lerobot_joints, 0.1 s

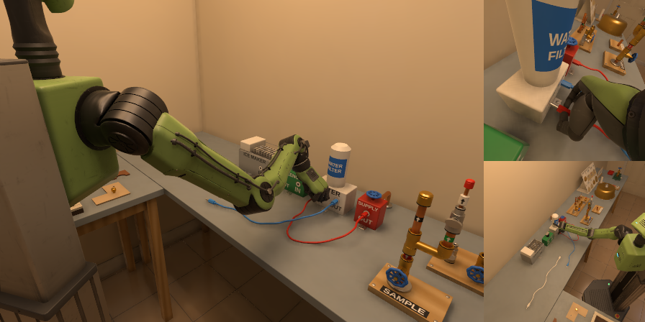R joints 30 35 71 -100 109, 525 -530 42, 30 1 -95, -51 -85 -17, 3, tips 18 34 106, 18 58 108, 7 45 63, -10 43 55. Torso joints 662. Base. Camera -377 -497 567, 89 24 -40, 26 -97 0
{"j1.pos": 29.8, "j2.pos": 35.2, "j3.pos": 71.1, "j4.pos": -99.9, "j5.pos": 109.3, "grip.pos": 3, "thumb_x.pos": 18.2, "thumb_y.pos": 33.9, "thumb_z.pos": 106.0, "index_x.pos": 18.3, "index_y.pos": 58.0, "index_z.pos": 107.9, "middle_x.pos": 6.5, "middle_y.pos": 45.3, "middle_z.pos": 62.6, "ring_x.pos": -10.1, "ring_y.pos": 43.3, "ring_z.pos": 55.3, "t1.pos": 661.7, "forward.pos": 0.0, "left.pos": 0.0, "turn_left.pos": 0.0}

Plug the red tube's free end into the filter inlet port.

{"j1.pos": 30.3, "j2.pos": 35.1, "j3.pos": 70.2, "j4.pos": -99.1, "j5.pos": 109.1, "grip.pos": 0, "thumb_x.pos": 18.5, "thumb_y.pos": 38.9, "thumb_z.pos": 102.9, "index_x.pos": 19.8, "index_y.pos": 50.9, "index_z.pos": 103.7, "middle_x.pos": 6.5, "middle_y.pos": 45.4, "middle_z.pos": 62.6, "ring_x.pos": -10.1, "ring_y.pos": 43.3, "ring_z.pos": 55.2, "t1.pos": 661.7, "forward.pos": -0.1, "left.pos": 0.0, "turn_left.pos": 0.0}
